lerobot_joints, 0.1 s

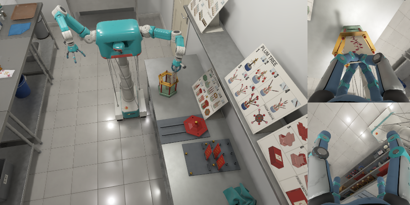R joints 12 144 0 118 -35 78 109, 293 -385 1283, 0 0 -100, 0 100 0, 126, tips 0 -73 123, 72 0 123, 0 72 123, -72 0 123. L joints 77 74 -58 70 -80 99 -2, 518 460 1197, 5 -13 -99, 96 -28 8, 1, tips 0 8 121, 8 0 122, 0 -7 122, -7 0 122. Torso joints 560. Base. Camera 1731 73 2451, -58 9 -81, 16 99 0
{"right_j1.pos": 11.7, "right_j2.pos": 144.4, "right_j3.pos": -0.3, "right_j4.pos": 117.8, "right_j5.pos": -35.5, "right_j6.pos": 78.1, "right_j7.pos": 109.3, "right_grip.pos": 100, "right_thumb_x.pos": 0.0, "right_thumb_y.pos": -72.6, "right_thumb_z.pos": 123.2, "right_index_x.pos": 72.4, "right_index_y.pos": 0.0, "right_index_z.pos": 123.3, "right_middle_x.pos": 0.0, "right_middle_y.pos": 72.4, "right_middle_z.pos": 123.3, "right_ring_x.pos": -72.4, "right_ring_y.pos": 0.0, "right_ring_z.pos": 123.3, "left_j1.pos": 76.8, "left_j2.pos": 74.5, "left_j3.pos": -57.5, "left_j4.pos": 70.2, "left_j5.pos": -80.3, "left_j6.pos": 99.2, "left_j7.pos": -1.6, "left_grip.pos": 1, "left_thumb_x.pos": 0.0, "left_thumb_y.pos": 7.5, "left_thumb_z.pos": 121.1, "left_index_x.pos": 7.6, "left_index_y.pos": 0.0, "left_index_z.pos": 122.1, "left_middle_x.pos": 0.0, "left_middle_y.pos": -7.3, "left_middle_z.pos": 122.0, "left_ring_x.pos": -6.8, "left_ring_y.pos": 0.0, "left_ring_z.pos": 122.1, "t1.pos": 560.1, "forward.pos": 0.0, "left.pos": 0.0, "turn_left.pos": 0.0}

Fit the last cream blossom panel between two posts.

{"right_j1.pos": 11.7, "right_j2.pos": 144.3, "right_j3.pos": -0.3, "right_j4.pos": 117.8, "right_j5.pos": -35.5, "right_j6.pos": 78.1, "right_j7.pos": 109.2, "right_grip.pos": 100, "right_thumb_x.pos": 0.0, "right_thumb_y.pos": -72.5, "right_thumb_z.pos": 123.2, "right_index_x.pos": 72.3, "right_index_y.pos": 0.0, "right_index_z.pos": 123.3, "right_middle_x.pos": 0.0, "right_middle_y.pos": 72.3, "right_middle_z.pos": 123.3, "right_ring_x.pos": -72.3, "right_ring_y.pos": 0.0, "right_ring_z.pos": 123.3, "left_j1.pos": 73.3, "left_j2.pos": 74.7, "left_j3.pos": -57.8, "left_j4.pos": 72.1, "left_j5.pos": -80.6, "left_j6.pos": 95.7, "left_j7.pos": -1.4, "left_grip.pos": 0, "left_thumb_x.pos": 2.0, "left_thumb_y.pos": -8.6, "left_thumb_z.pos": 109.4, "left_index_x.pos": -23.4, "left_index_y.pos": -2.0, "left_index_z.pos": 95.1, "left_middle_x.pos": 5.0, "left_middle_y.pos": 22.7, "left_middle_z.pos": 96.1, "left_ring_x.pos": 20.2, "left_ring_y.pos": -3.0, "left_ring_z.pos": 100.1, "t1.pos": 560.1, "forward.pos": 0.0, "left.pos": 0.0, "turn_left.pos": 0.0}
